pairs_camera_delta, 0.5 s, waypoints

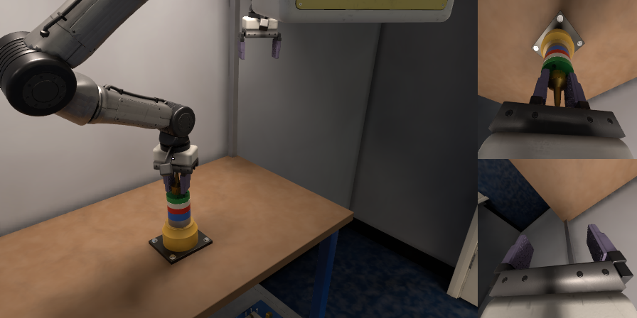R 59 -315 1138, -2 90 44, -97 8 -22, 94. L -151 65 936, -2 90 43, -97 -12 21, 29. Base. Camera 647, 2 -90 -43

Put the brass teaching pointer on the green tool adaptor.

R: position x=+0 y=+0 z=+0 rotation rx=-0.1 ry=+0.0 rz=+0.0 | L: position x=+0 y=+0 z=+0 rotation rx=-1.4 ry=+60.7 rz=+29.2 grip=-11 | base forward=+0 left=+0 turn_left=+0.0
